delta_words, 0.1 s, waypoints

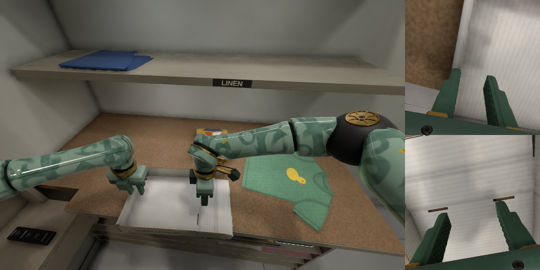R 7 494 280, 0 100 0, -1 0 -100, 56. L -238 516 302, -2 100 1, 100 2 -6, 29. Base. Head 6 40. Camera 583, 0 64 76, 100 0 0

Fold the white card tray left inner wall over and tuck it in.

R right 10 away 21 tipaway 0 close 8 L right 0 tipaway 0 B500501500 E498500
